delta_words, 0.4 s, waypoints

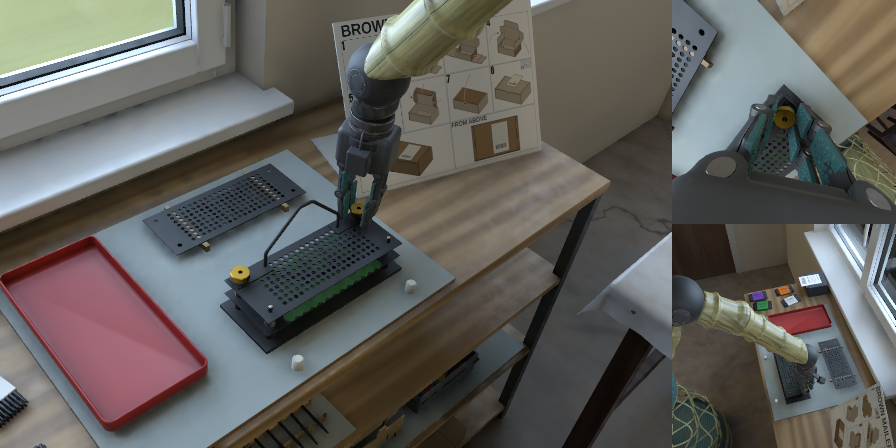R 101 706 842, 0 100 0, 93 0 -38, 26. Base. Camera 798, 6 66 75, 100 -9 0

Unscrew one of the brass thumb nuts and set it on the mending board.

R away 1 ccw 52 close 12 B500500500
